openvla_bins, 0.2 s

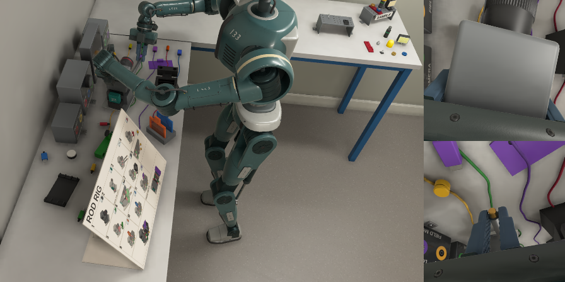R -311 -362 1763, -20 90 38, 97 24 -6, 13. L -372 -234 1600, 1 22 98, 97 23 -6, 82. Base. Camera 1226, 10 -63 -77

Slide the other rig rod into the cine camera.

131 139 126 130 128 128 0 128 128 128 128 128 128 159 128 128 128
